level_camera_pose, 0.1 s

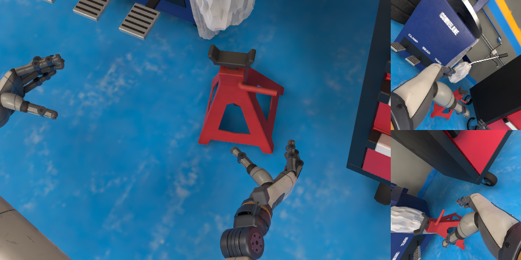R -23 1158 505, -28 23 93, 92 35 19, 96, tips 15 -12 123, 21 106 124, 4 106 125, -13 107 122, -28 104 102. L -412 1018 599, 100 6 2, 1 3 -100, 96, tips 15 12 123, 21 -106 124, 4 -106 125, -13 -107 122, -28 -104 102. Camera 1441, -12 89 43, 99 14 0
R494790376472523593592535519096t500500500i500500500m500500500r500500500l500500500 L397755400600506502501503400096t500500500i500500500m500500500r500500500l500500500

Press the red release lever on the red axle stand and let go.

R489797386467527591591535522096
